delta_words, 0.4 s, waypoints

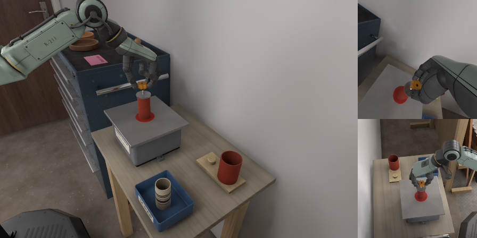R -115 326 682, 0 100 0, 90 0 43, 25, tips 20 32 149, 32 76 150, 8 77 151, -13 52 68. Camera 593, 2 57 82, 100 -3 0

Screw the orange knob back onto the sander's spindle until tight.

R right 1 down 4 tipaway 0 close 14t502523494i498489497m500488496r500500500
